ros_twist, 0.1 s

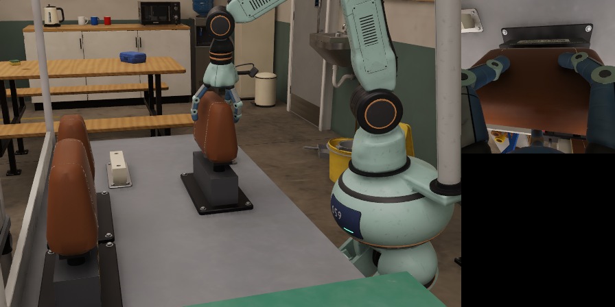R 334 -178 235, -6 -13 -99, 62 78 -14, 95, tips 0 -51 146, 42 14 146, -64 34 146. Base. Camera 782 1084 566, -33 -89 -31, -94 35 1

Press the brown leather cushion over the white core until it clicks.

twist: {linear: {x: -0.003, y: 0.001, z: 0.142}, angular: {x: 0.00, y: 0.00, z: 0.00}}
gripper: {position: 0.136}
thumb: {thumb_x: 0.000, thumb_y: 0.000, thumb_z: 0.000}
index: {index_x: 0.002, index_y: 0.010, index_z: 0.006}
middle: {middle_x: 0.000, middle_y: 0.000, middle_z: 0.000}
cmd_vel: {linear: {x: 0.000, y: 0.000}, angular: {z: 0.00}}
